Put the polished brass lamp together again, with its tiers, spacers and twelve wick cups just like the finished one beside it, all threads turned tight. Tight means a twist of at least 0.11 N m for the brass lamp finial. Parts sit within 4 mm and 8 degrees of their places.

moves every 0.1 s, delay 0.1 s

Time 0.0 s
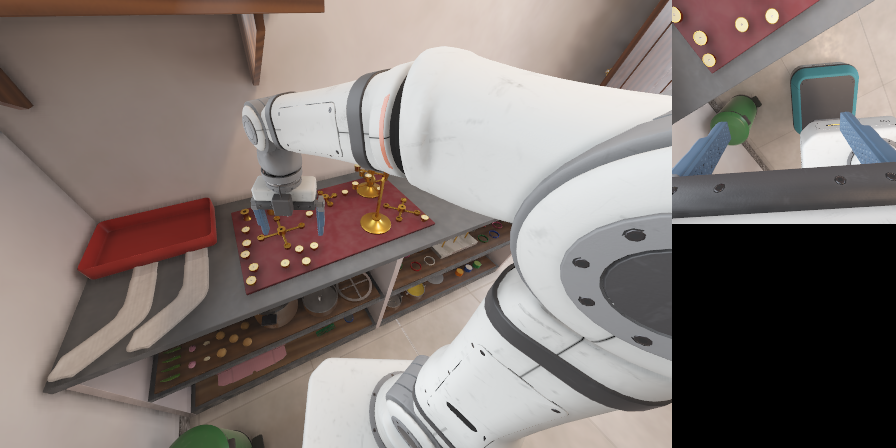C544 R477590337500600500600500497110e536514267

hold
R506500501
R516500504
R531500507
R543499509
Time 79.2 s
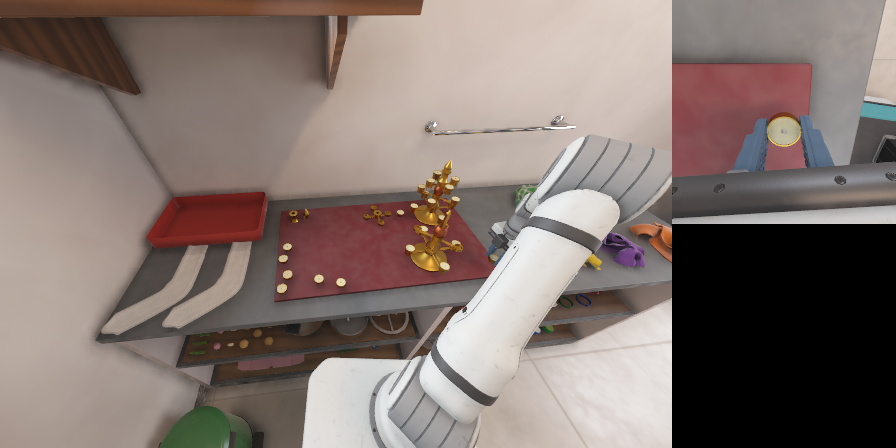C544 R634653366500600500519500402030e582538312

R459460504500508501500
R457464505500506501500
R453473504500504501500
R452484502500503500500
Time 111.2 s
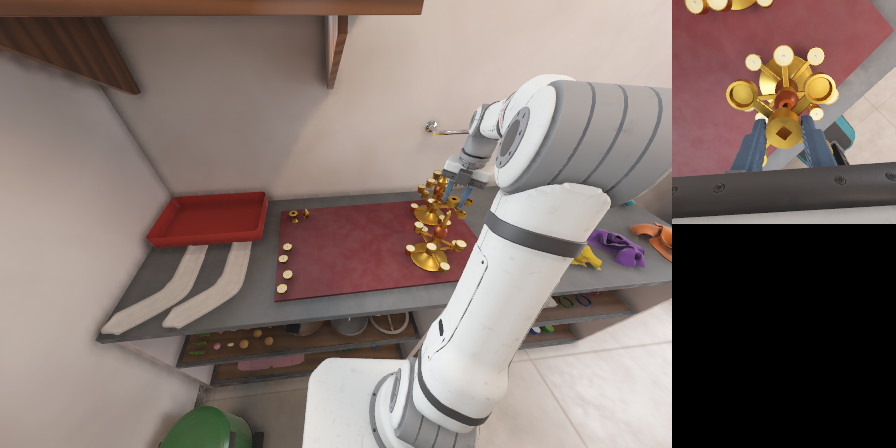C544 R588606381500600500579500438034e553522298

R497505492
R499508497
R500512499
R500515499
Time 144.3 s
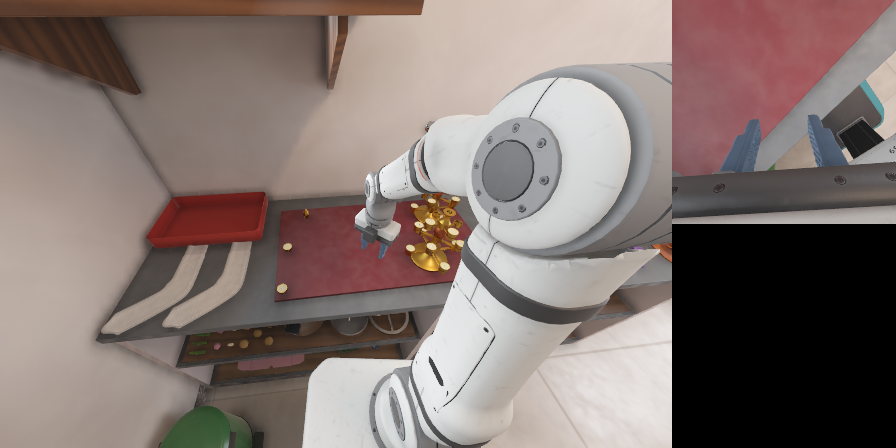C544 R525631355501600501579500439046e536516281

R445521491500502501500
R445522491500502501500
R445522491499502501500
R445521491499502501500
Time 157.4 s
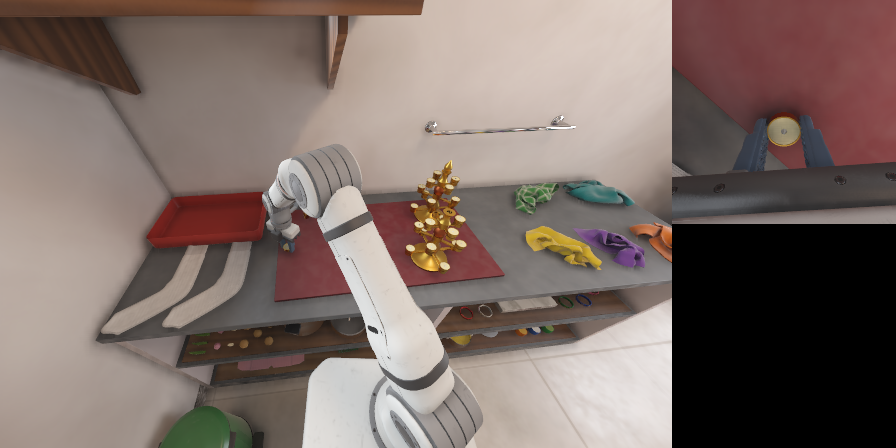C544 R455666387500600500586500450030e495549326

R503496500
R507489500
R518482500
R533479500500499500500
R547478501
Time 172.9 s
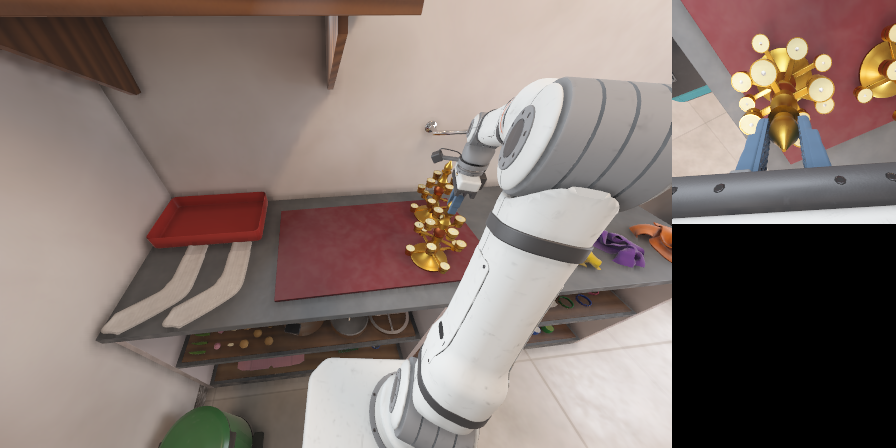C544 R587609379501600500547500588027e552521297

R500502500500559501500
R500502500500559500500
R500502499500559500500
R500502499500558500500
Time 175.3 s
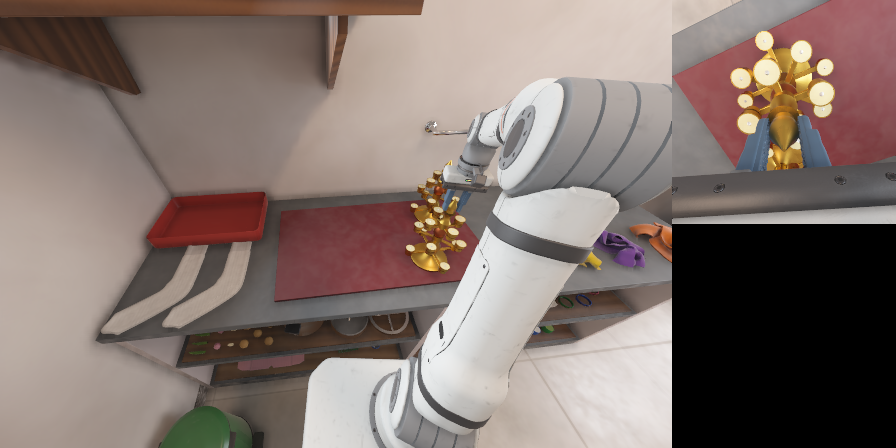C544 R587609378500600500402500520027e552521297

R499502499500500500510
R499502499500500500509
hold
R500500500
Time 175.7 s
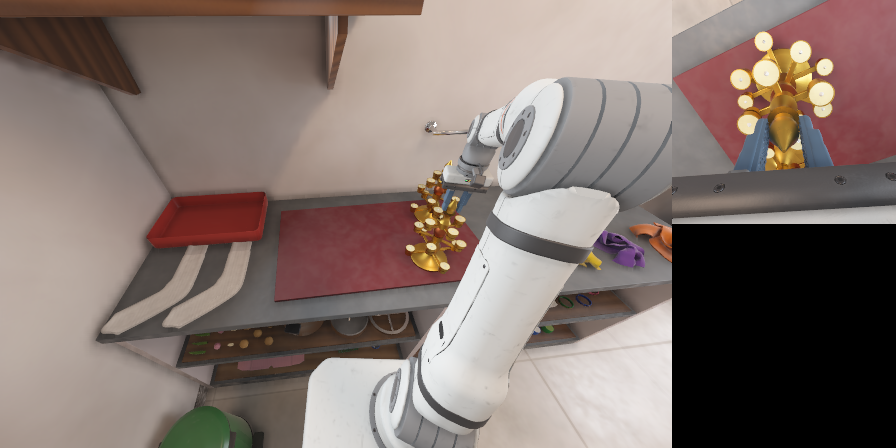C544 R587610378500600500402500521034e552521297

R501499500500496500500
R500499500500477500500
R500500500500455500500
R500500500500442500500
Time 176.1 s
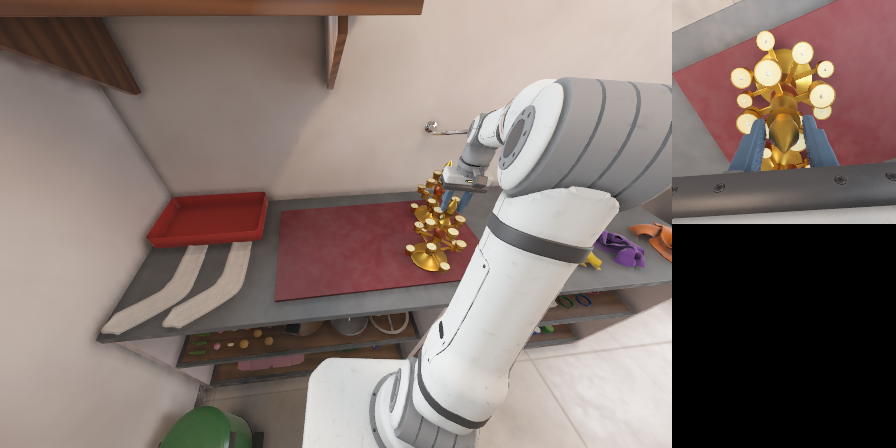C544 R587610378500600500400500501036e552521297

R500500500500440500500
R500500500500440500500
R500500500500439500500
R500499500500439500500
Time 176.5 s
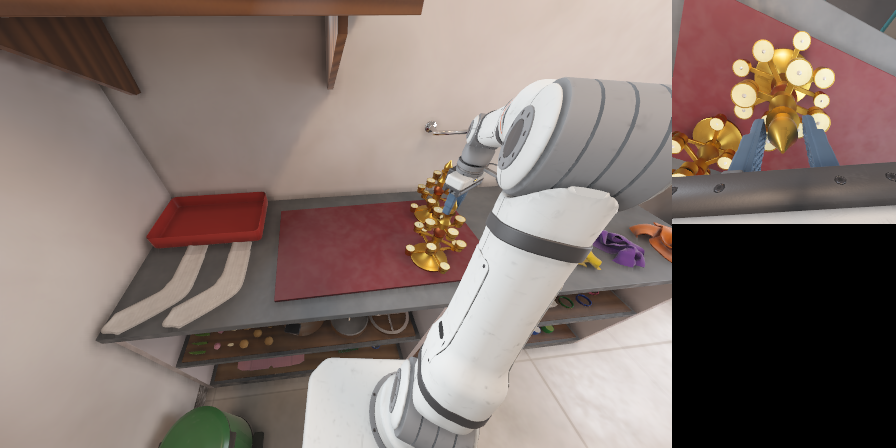C544 R587610378500600500431500427036e552521297

R500499500500439500500
R500500500500440500500
R500500500500440500500
R500500500500439500500
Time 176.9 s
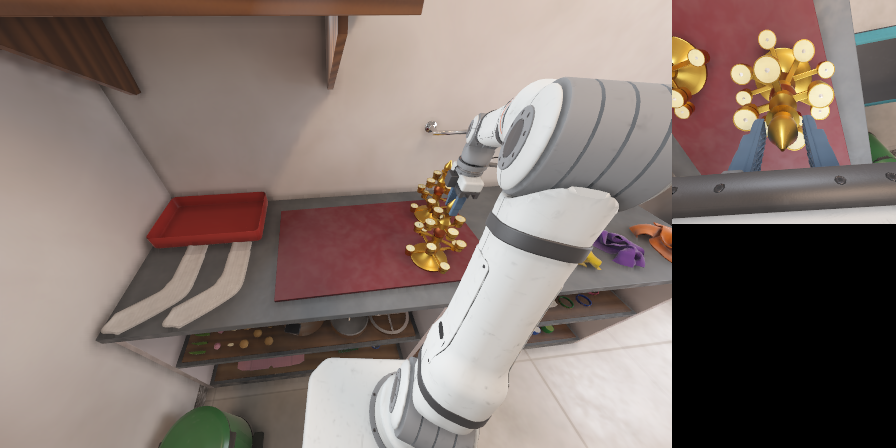C544 R587609378500600500498500400036e552521297

R500500500500439500500
R500500500500439500500
R500500500500440500500
R500500500500439500500
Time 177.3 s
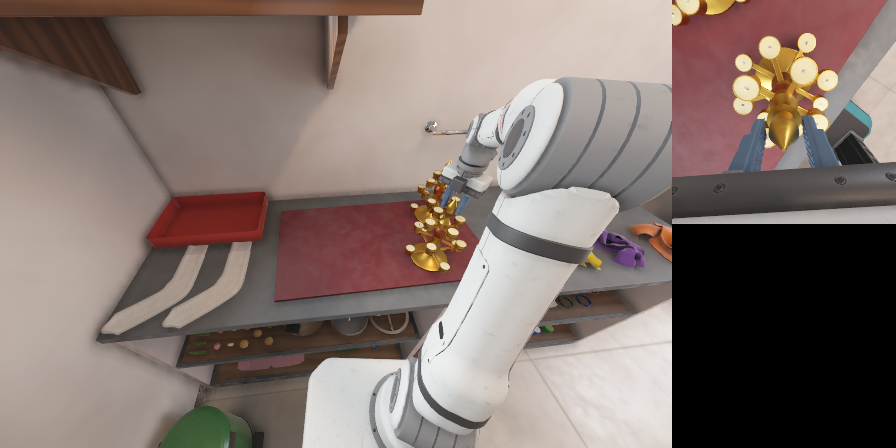C544 R587610378500600500573500431036e552521297

R500500499500439500500
R500500500500439500500
R500500500500440500500
R500500500499440500500
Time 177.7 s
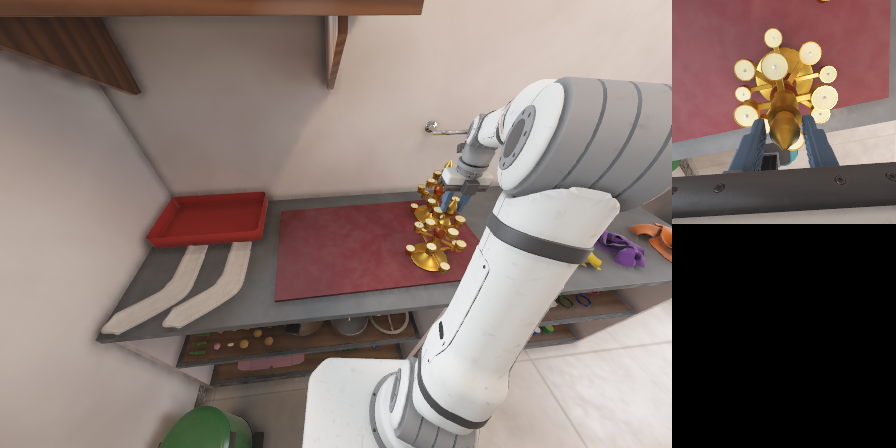C544 R587610378500600500598500518036e552521297

R500500500500440500500
R500499500500439500500
R501499500500439500500
R500499500500439500500
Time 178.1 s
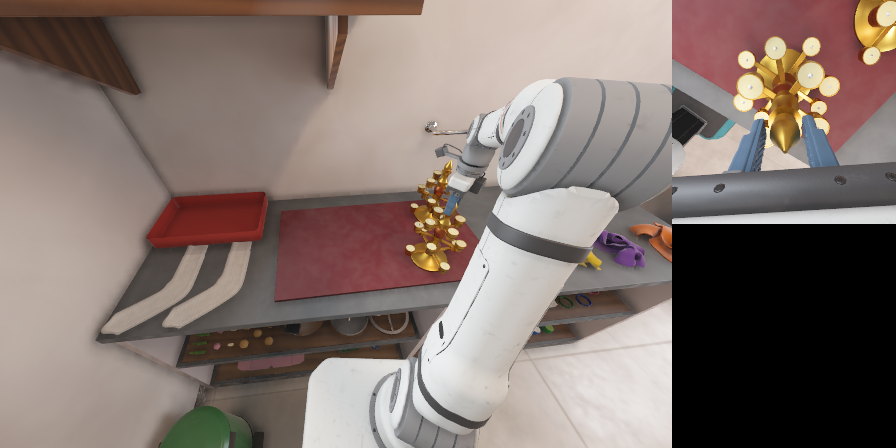C544 R587609378500600500553500585036e552521297

R500500500500439500500
R500500500501439500500
R500500500501440500500
R500500500500440500500
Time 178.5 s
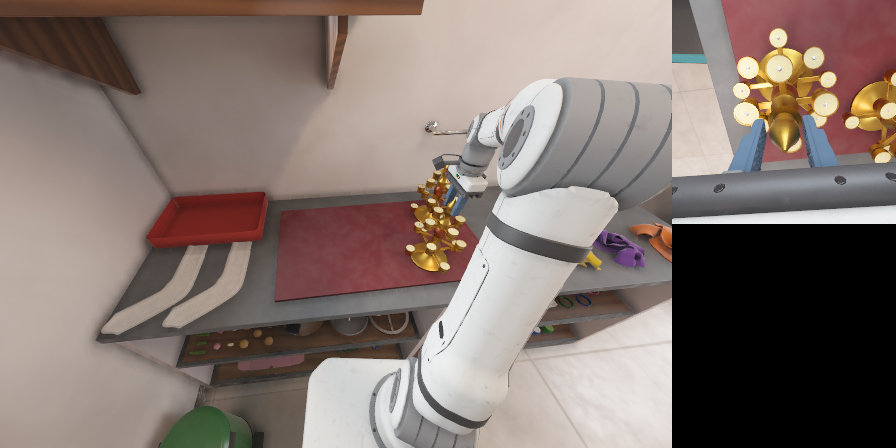C544 R587609378500600500482500598036e552521297

R500500500500443500500
R500500500500462500500
hold
hold
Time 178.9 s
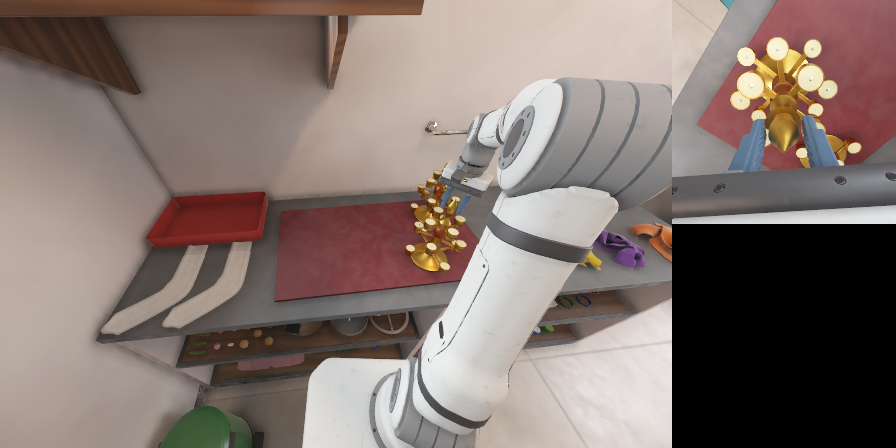C544 R587610378500600500421500562036e552521297

R500500500500500500464
hold
hold
hold
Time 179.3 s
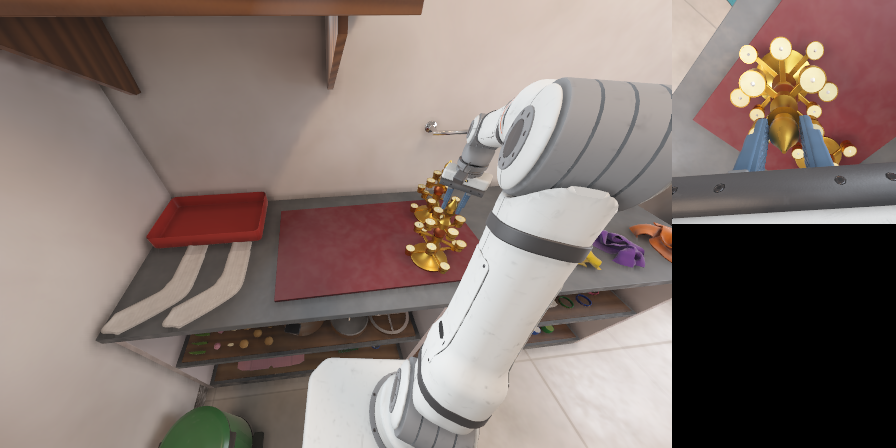C544 R587610378500600500420500559027e552521297

R500499500500504500500
R500499500500523500500
R500499500500545500500
R500499500500558500500
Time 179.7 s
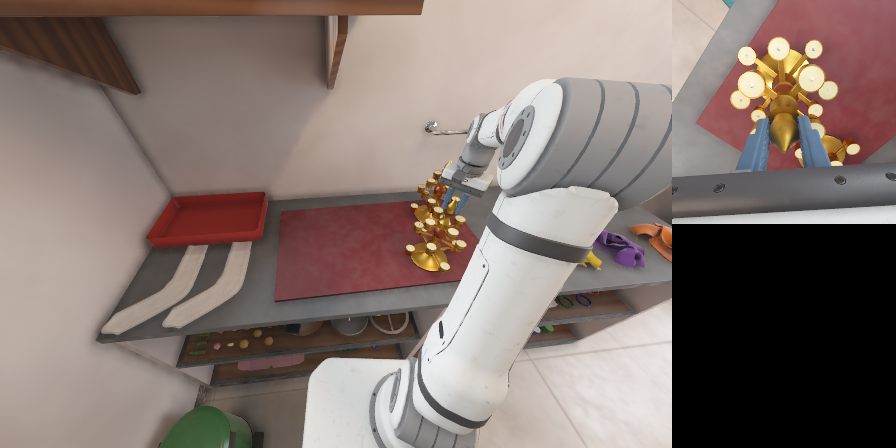C544 R587610378500600500427500568027e552521297

R500499500500560500500
R500499499500560500500
R500499499500561500500
R500499499500561500500
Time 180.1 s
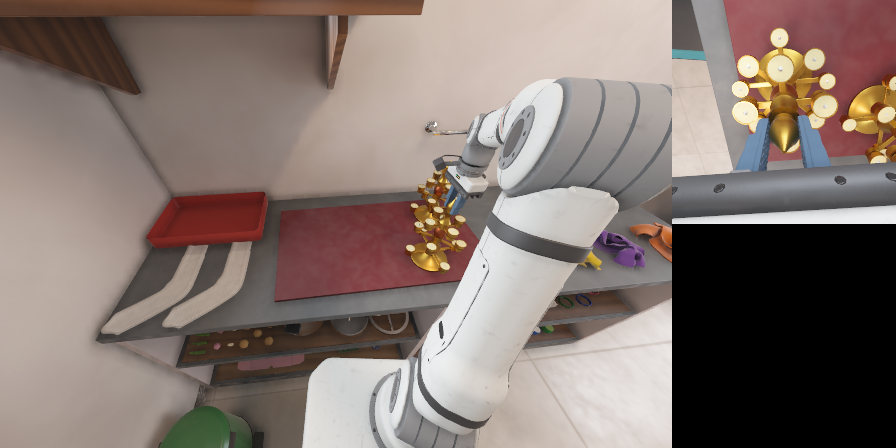C544 R587610378500600500499500600027e552521297

R500499499500561500500
R500499499500561500500
R500499499500561500500
R500499499500560500500
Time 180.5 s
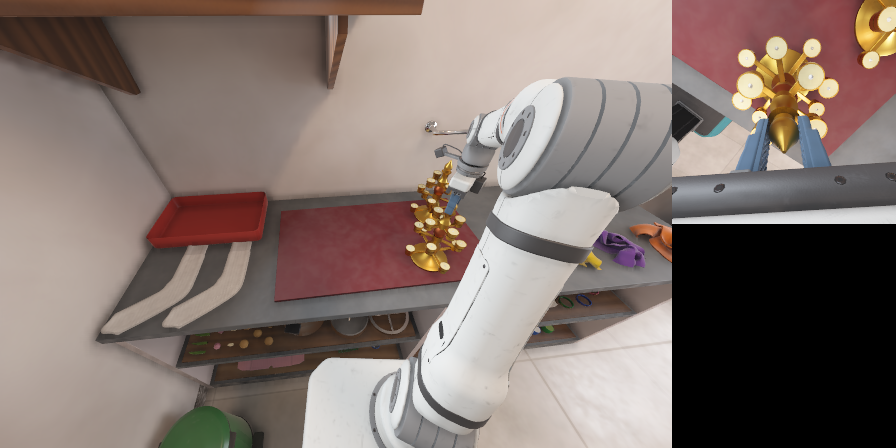C544 R587610378500600500580500560027e552521297

R500499499500560500500
R500499499500561500500
R500499499500561500500
R500499499500561500500
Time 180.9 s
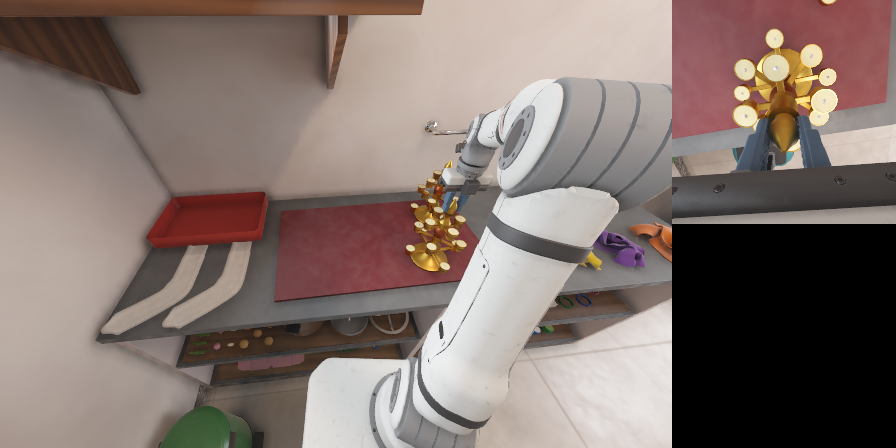C544 R587610379500600500600500491027e552521297

R499499499500561500500
R499499499500561500500
R499499499500560500500
R499499499500560500500
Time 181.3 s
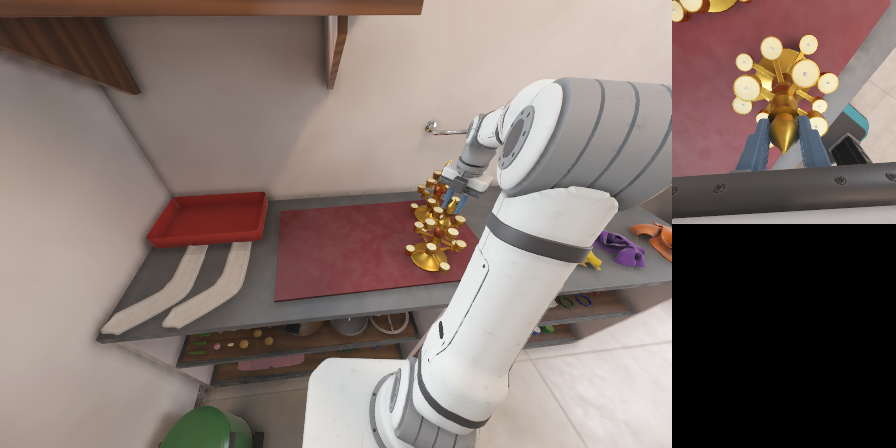C544 R587610378500600500551500414027e552521297

R499499499500561500500
R499499499500561500500
R499499499500561500500
R499499499500560500500
